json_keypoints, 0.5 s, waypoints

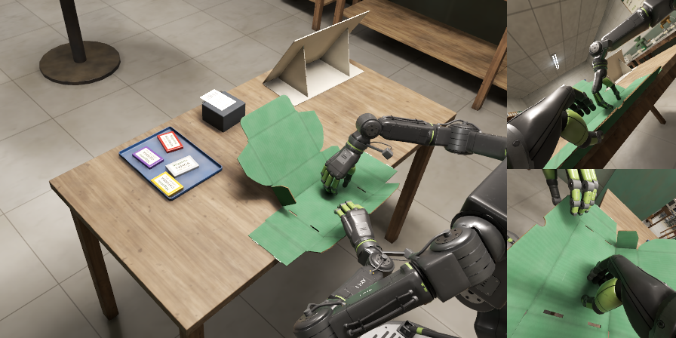R 489 -59 822, 0 -9 -100, 13 99 -9, 31, tips 15 24 125, 21 70 125, 4 70 125, -12 70 121, -28 72 109. L 368 60 865, 61 -39 -69, -58 37 -72, 42, tips 15 -15 125, 21 -71 126, 4 -72 126, -12 -73 122, -28 -74 109. Base. Camera -56 936 1921, 50 -53 -69, -70 -71 5
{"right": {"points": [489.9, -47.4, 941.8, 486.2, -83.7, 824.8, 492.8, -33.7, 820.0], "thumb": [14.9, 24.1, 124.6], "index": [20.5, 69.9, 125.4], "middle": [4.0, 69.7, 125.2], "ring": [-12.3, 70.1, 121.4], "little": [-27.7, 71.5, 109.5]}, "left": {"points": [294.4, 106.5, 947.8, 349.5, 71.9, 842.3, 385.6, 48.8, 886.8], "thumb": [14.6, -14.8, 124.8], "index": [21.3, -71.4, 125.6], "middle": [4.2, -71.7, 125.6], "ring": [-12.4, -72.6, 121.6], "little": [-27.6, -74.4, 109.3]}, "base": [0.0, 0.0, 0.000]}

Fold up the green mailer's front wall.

{"right": {"points": [489.0, -46.7, 933.8, 484.4, -86.8, 817.5, 491.4, -32.5, 811.6], "thumb": [14.7, 24.1, 124.0], "index": [21.6, 78.4, 126.7], "middle": [4.2, 69.1, 124.9], "ring": [-12.2, 70.0, 121.3], "little": [-27.8, 71.5, 109.5]}, "left": {"points": [359.0, 99.0, 974.2, 405.4, 69.3, 865.0, 436.5, 49.1, 893.8], "thumb": [15.8, -30.2, 122.9], "index": [21.2, -71.6, 125.6], "middle": [3.4, -71.6, 125.1], "ring": [-12.4, -72.5, 121.6], "little": [-27.6, -74.3, 109.3]}}
